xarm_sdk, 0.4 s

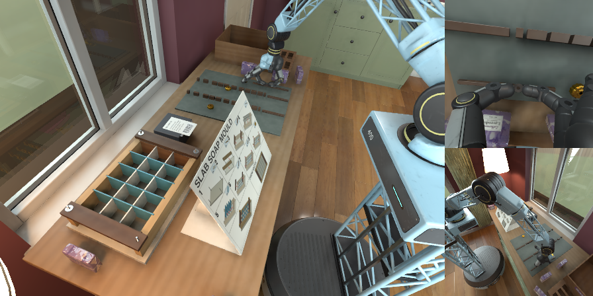R 414 -694 19, 1 -1 -100, 99 -15 1, 13, tips 0 -20 158, 30 125 157, 0 16 160, -30 121 160. Base. Camera 549 500 726, 4 -70 -72, -99 -12 6
arm.set_servo_cartesian([414.3, -694.4, 19.3, 179.5, 0.5, 81.5])
arm.set_gripper_position(72)
arm.move_thumb(0.0, -20.1, 157.6)
arm.move_index(30.3, 124.7, 156.8)
arm.move_middle(0.0, 16.1, 159.9)
arm.move_ring(-30.3, 120.8, 160.5)
base.move(0.0, 0.0, 0.0)

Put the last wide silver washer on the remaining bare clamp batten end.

arm.set_servo_cartesian([414.5, -694.3, 19.3, 179.5, 0.5, 81.5])
arm.set_gripper_position(0)
arm.move_thumb(0.0, -18.0, 156.0)
arm.move_index(30.3, 117.6, 162.9)
arm.move_middle(0.0, 10.7, 157.5)
arm.move_ring(-30.3, 118.2, 162.6)
